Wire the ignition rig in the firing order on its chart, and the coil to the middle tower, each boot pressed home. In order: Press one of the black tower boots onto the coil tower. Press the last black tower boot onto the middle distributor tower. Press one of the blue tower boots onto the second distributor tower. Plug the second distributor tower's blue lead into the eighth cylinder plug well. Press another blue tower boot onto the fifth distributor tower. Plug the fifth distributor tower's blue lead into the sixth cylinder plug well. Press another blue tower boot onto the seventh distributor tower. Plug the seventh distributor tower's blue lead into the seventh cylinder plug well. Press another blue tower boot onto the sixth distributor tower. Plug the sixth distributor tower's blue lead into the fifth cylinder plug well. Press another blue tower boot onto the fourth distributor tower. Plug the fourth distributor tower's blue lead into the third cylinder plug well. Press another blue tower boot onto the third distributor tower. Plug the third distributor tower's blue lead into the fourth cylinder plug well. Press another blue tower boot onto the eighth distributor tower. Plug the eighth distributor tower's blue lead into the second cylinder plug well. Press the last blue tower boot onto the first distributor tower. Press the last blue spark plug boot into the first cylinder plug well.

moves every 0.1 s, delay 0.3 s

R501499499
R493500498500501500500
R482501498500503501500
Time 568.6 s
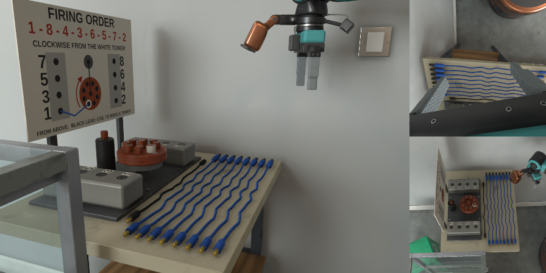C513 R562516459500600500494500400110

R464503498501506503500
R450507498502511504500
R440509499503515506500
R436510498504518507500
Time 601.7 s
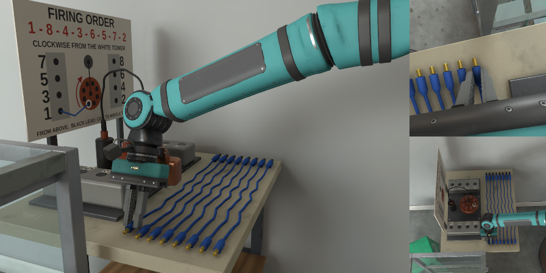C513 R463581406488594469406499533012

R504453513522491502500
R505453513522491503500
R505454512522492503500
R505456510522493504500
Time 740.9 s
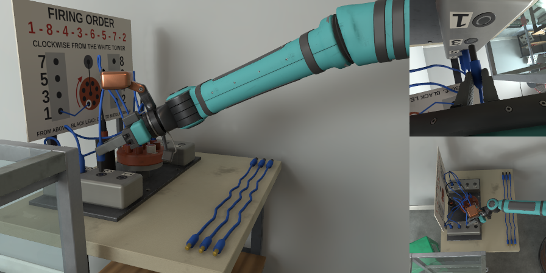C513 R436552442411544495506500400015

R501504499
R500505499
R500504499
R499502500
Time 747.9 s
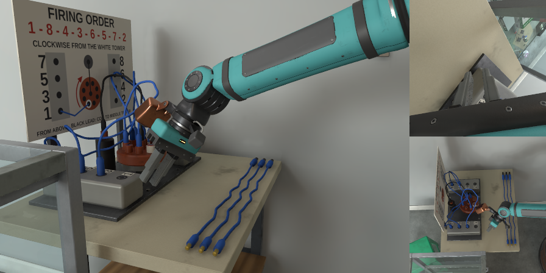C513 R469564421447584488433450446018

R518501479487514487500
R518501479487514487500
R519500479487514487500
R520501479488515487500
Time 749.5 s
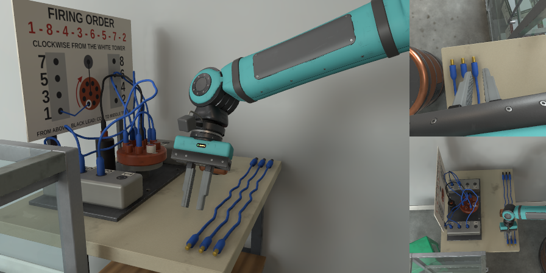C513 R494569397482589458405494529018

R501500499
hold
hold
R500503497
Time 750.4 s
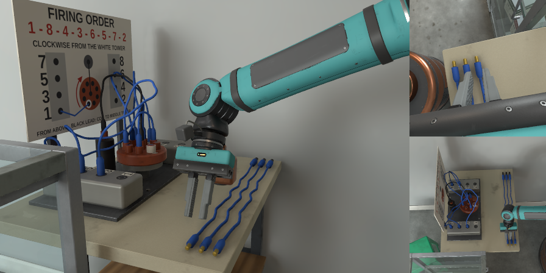C513 R495573396484587454406500534018

R501513498
R501509499
hold
hold
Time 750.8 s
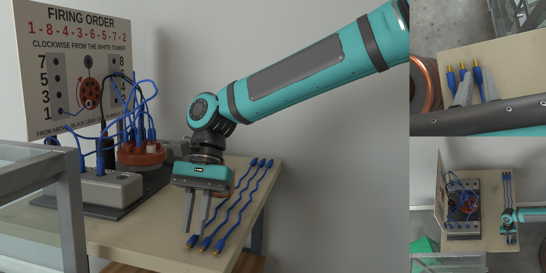C513 R494580394484587454406500535018

hold
R501498499500500500482
hold
hold
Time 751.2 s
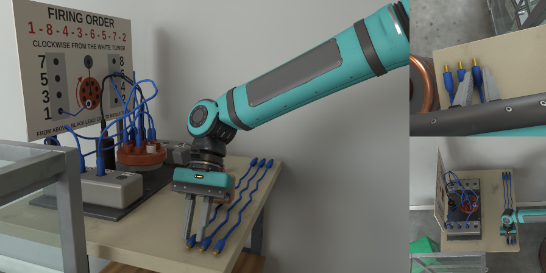C513 R494583393483587454406500535018

hold
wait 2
R501491501503499500500
R501481502505499500500
R502469506510498500500
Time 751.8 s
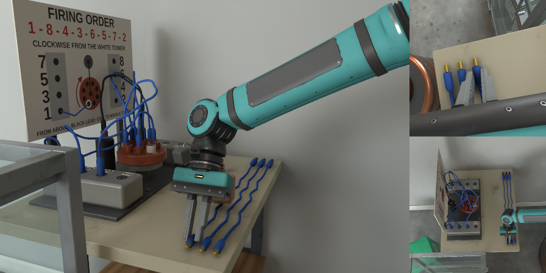C513 R494583393483587454406501535012

R502461509514497499500
R502454514518496498500
R502451516521496498500
R501450518522496498500
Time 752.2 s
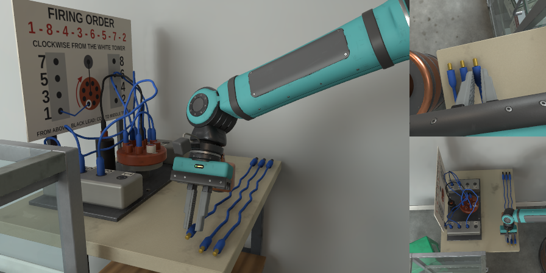C513 R494576395484591461406498533012

R500450518522495499500
R497450519522495499500
R494451519522495499500
R486453520523495499500
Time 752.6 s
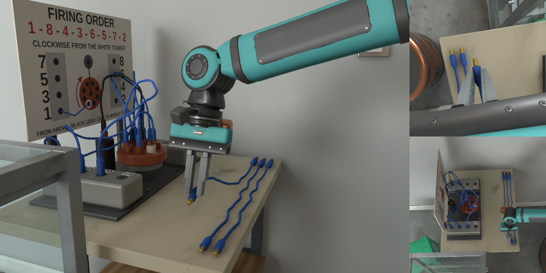C513 R494560401488598483404493528012

R478456522522495499500
R466466527522495499500
R456478532522494498500
R450491536522494498500
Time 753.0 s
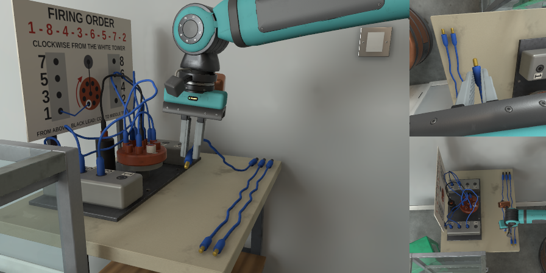C513 R491544408490599508403489519012

R447499538522494498500
R448505541522494498500
R450508544522494498500
R454510548522494498500
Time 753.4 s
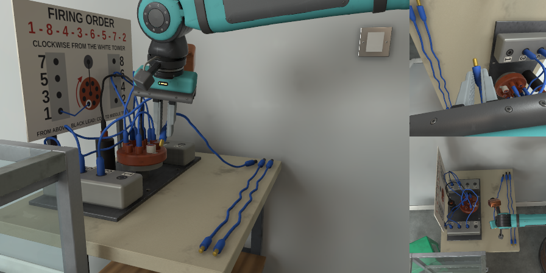C513 R476536419492594532401488509012

R458510551522494498500
R465509554522494497500
R471508557523494497500
R479507560523494498500
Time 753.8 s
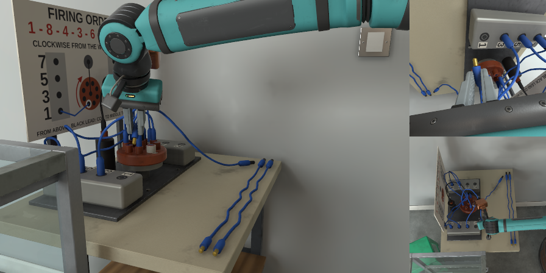C513 R459539435491583555401490499012

R486506562522494498500
R492508558520494499500
R496510550518495499500
R498512536514496499500
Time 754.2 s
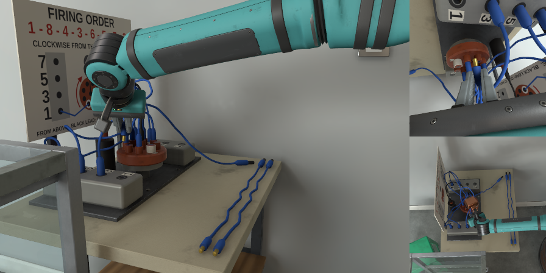C513 R449542455490567574401495491012

R500511523510497499500
R501508511
hold
R501500501
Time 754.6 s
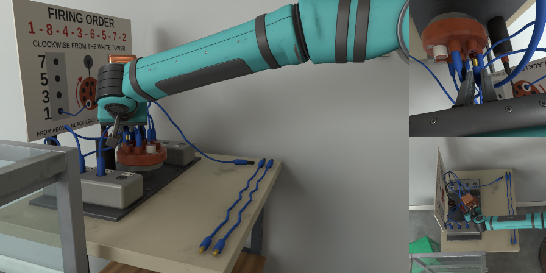C513 R447545471486551585401499484012

hold
hold
hold
hold
R501500499501500500500
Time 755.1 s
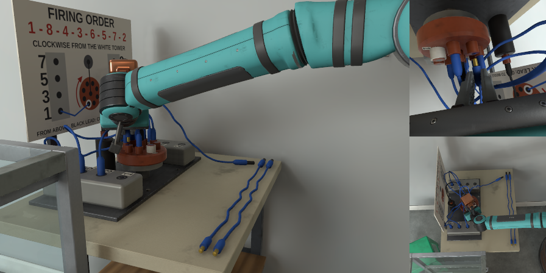C513 R448547473485549586401500483012

R501501499502500500500
R501503499
R501504499
R501505499
R501504499
R500503500
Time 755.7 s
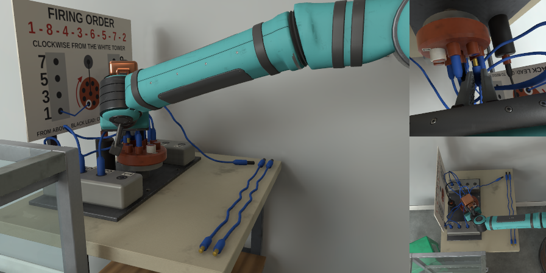C513 R448548473485548587401500483012

R500501500
R500501499
R501502497
R502502498
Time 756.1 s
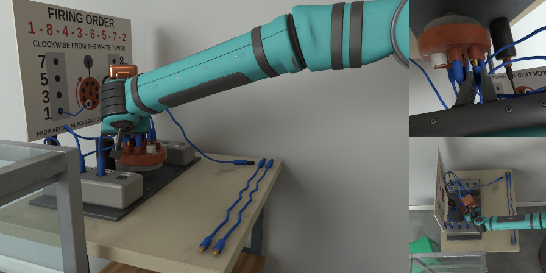C513 R448550473485547587401500483012

R503503500
R502503501
R501504500
R501506500
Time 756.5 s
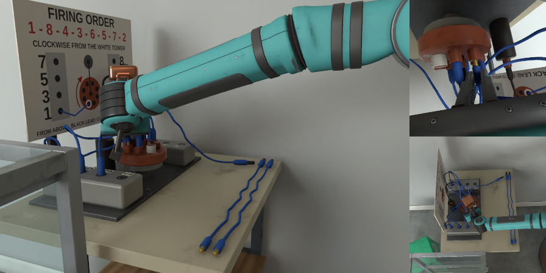C513 R448550473485547587401500483012

R501506499
R501508500
R501509500
R501511500
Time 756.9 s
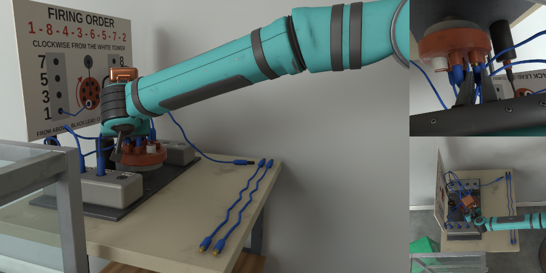C513 R448551473485547587401500483012

R501512500
R501511500
R501513500
R501499500499500500500
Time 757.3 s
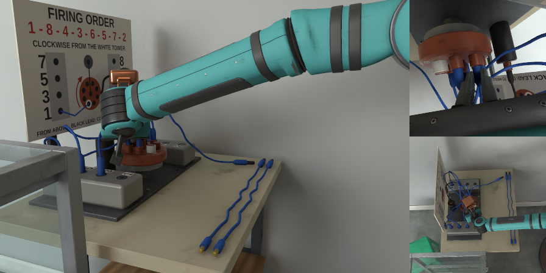C513 R448553473485546587401500483012

hold
hold
hold
hold
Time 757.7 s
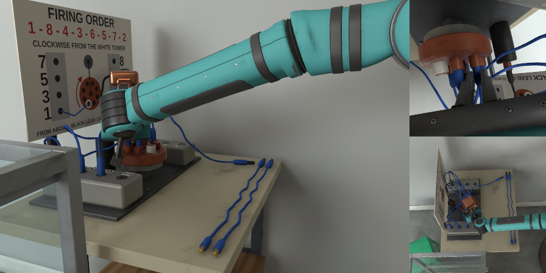C513 R448553473484545588402500483012

hold
R501497500499501500500
R501496500
hold
R501495500500500500500
hold
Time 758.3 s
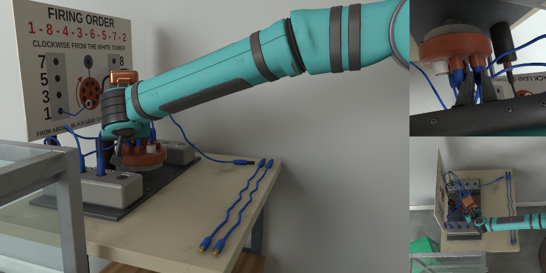C513 R448553473485547587401500483012

hold
hold
R501498499500500500500
hold
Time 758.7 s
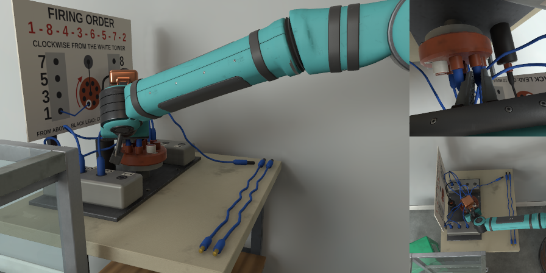C513 R448553473486548586401500483012

hold
hold
R501498499500500500510
R501498499500500500506
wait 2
R502497496
R503494490501500500500
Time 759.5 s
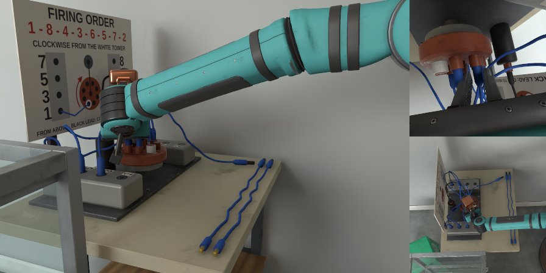C513 R448553473485548586401500483018

R506493481500499500500
R511495471498497497500
R518501468495495493500
R527507472493492488500
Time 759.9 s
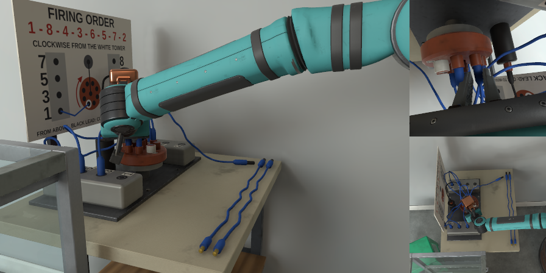C513 R448552471485548587401500483018

R535512481491490484500
R541513492490489482500
R546510501490489482519
R548505509491489482500
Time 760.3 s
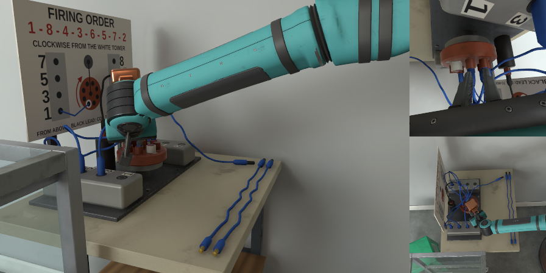C513 R454553462484554583403508476018

R549500513491488483500
R548495516492488483500
R547492517492488484500
R546490518492488484500
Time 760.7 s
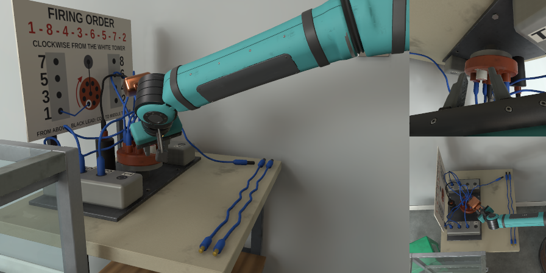C513 R470557462487566574411525462037

R544490519492487484500
R543488520493487484500
R543488521493486485500
R542488522492486485500
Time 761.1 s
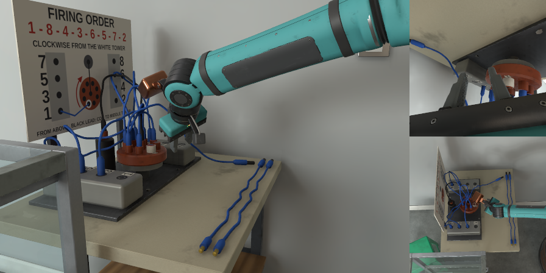C513 R486555468490575565424537446037

R541488524492485485500
R539488525492485485500
R537490527492484485500
R533492529491484486500
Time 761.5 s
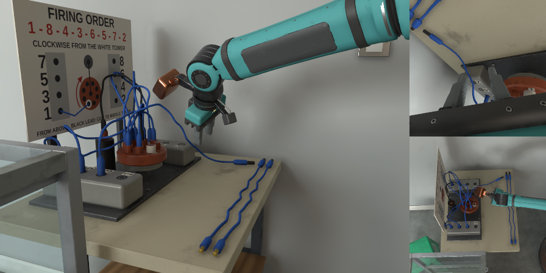C513 R500552476495582557442544431037

R528496531491484486500
R522501533491483486500
R517507533491483486500
R514512533491482487500
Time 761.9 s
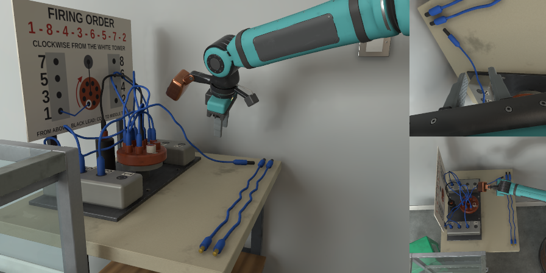C513 R512549486499588547464544418037

R513518534491482488500
R514522534491482489500
R516527534490482489500
R517531534490481490500
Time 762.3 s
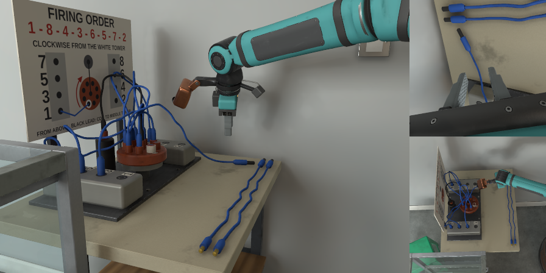C513 R518552497505592538490538408037

R517533532490482491500
R515531527492484492500
R512526519494488494500
R507519512497492496500
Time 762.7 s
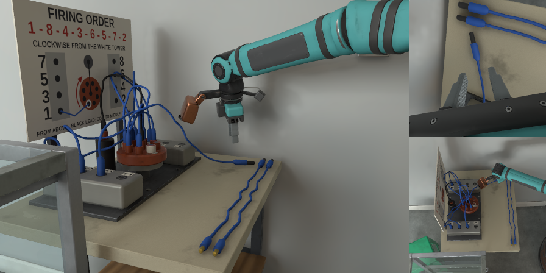C513 R523562509510596528515526405037

R504512506498496497500
hold
hold
hold
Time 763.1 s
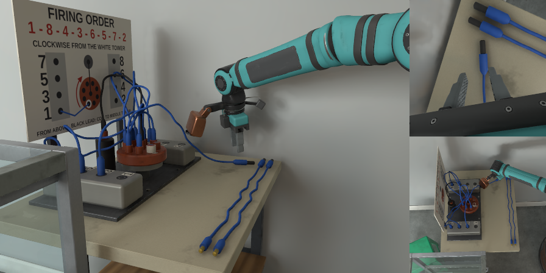C513 R527571516513597523530518406037

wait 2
R503502498503498500500
R505506497505494499500
R508511495509491497500
R509515494510489496500
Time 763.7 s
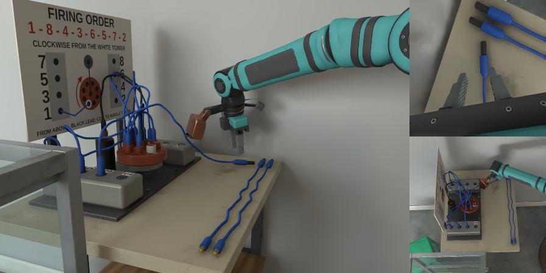C513 R527572517514597522531517406037

R506516496508492497500
R503516499
R500513501
R499508501
